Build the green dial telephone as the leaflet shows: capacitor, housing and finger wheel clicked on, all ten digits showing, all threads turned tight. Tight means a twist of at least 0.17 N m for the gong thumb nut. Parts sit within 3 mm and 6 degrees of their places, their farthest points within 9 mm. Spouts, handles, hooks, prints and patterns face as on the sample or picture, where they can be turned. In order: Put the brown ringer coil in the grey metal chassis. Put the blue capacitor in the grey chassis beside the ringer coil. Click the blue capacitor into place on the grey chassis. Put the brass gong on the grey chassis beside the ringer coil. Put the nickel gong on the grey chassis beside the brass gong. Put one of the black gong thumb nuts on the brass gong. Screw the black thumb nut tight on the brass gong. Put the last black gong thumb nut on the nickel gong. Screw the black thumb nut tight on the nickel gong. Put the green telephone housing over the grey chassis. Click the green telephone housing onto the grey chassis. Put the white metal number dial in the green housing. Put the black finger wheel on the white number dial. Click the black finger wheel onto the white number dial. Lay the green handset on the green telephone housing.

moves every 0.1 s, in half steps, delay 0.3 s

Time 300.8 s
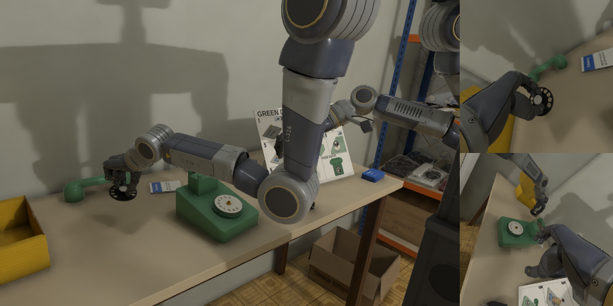C520 R546574453466593512407469478063t514507625i524585625m506586626r491540566l479539559e654553422 L434595436479596517576527441021t515471624i523435625m506434625r490457556l478458551e530562371

L522466465498472480500
L520466466498474478500
L521466468498474476500
L521470468498474478500
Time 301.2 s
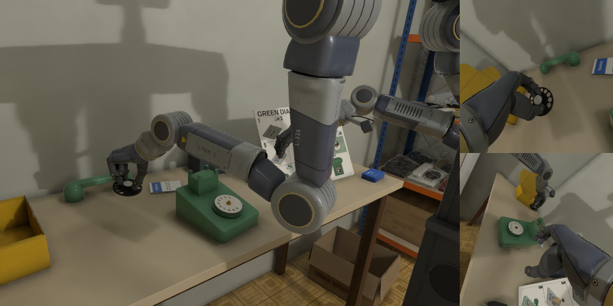C520 R546574453466593512407469478063t514507625i524585625m506586626r491540566l479539559e654553422 L440587428484598515589521458021t515471624i523435625m506434625r490457555l478458551e533562367

L516476475497480482500
L511484482498488488500
L504490491499494494500t499490497i500505498m500505499
hold
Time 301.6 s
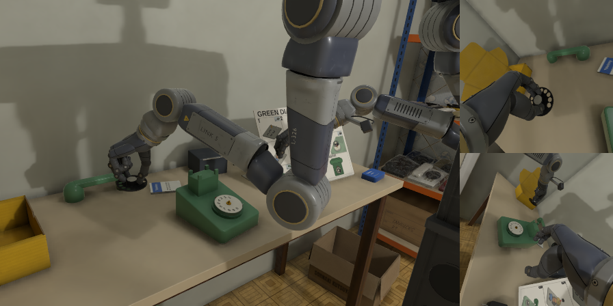C520 R546574453466593512407469478063t514507625i524585625m506586626r491540566l479539559e654553422 L445580421499599511597504478021t515471624i523435625m506434625r490457556l478458551e531562370

hold
hold
hold
B497494500
